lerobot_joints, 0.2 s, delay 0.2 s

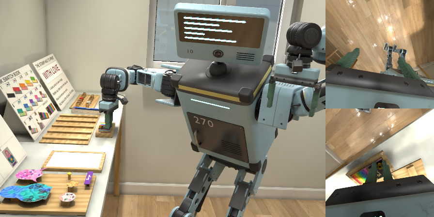R joints 131 114 -96 139 -91 94 -86, 260 -467 854, 0 0 -100, 94 35 0, 16. L joints 33 122 37 117 -43 103 -137, 327 339 1135, 0 0 -100, 0 -100 0, 110. Torso joints 328. Base. Camera 1310 581 1378, -78 -56 -28, -59 80 7
{"right_j1.pos": 131.0, "right_j2.pos": 114.5, "right_j3.pos": -95.9, "right_j4.pos": 138.8, "right_j5.pos": -90.8, "right_j6.pos": 93.7, "right_j7.pos": -86.1, "right_grip.pos": 14, "left_j1.pos": 33.3, "left_j2.pos": 121.9, "left_j3.pos": 36.9, "left_j4.pos": 116.8, "left_j5.pos": -43.3, "left_j6.pos": 103.1, "left_j7.pos": -136.8, "left_grip.pos": 100, "t1.pos": 328.1, "forward.pos": 0.0, "left.pos": 0.0, "turn_left.pos": 0.0}

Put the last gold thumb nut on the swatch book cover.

{"right_j1.pos": 131.5, "right_j2.pos": 114.3, "right_j3.pos": -96.1, "right_j4.pos": 138.6, "right_j5.pos": -90.9, "right_j6.pos": 94.1, "right_j7.pos": -33.0, "right_grip.pos": 6, "left_j1.pos": 33.4, "left_j2.pos": 122.0, "left_j3.pos": 36.9, "left_j4.pos": 116.8, "left_j5.pos": -43.2, "left_j6.pos": 103.1, "left_j7.pos": -136.8, "left_grip.pos": 100, "t1.pos": 327.5, "forward.pos": -0.1, "left.pos": -0.2, "turn_left.pos": 0.0}
